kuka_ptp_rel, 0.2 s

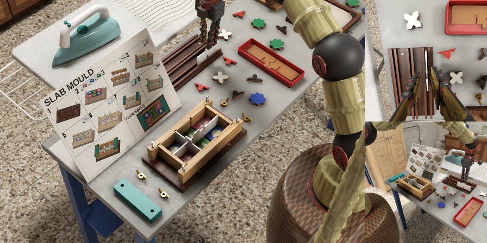R joints 20 41 22 62 1 55 -110, 723 -242 941, 0 1 -100, -100 -1 0, 24. Torso joints 262. Base. Camera -156 816 2207, 43 -45 -78, -73 -69 0

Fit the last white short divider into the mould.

PTP_REL {A1 0.03, A2 0.14, A3 0.06, A4 -0.02, A5 0.00, A6 -0.17, A7 -0.03}
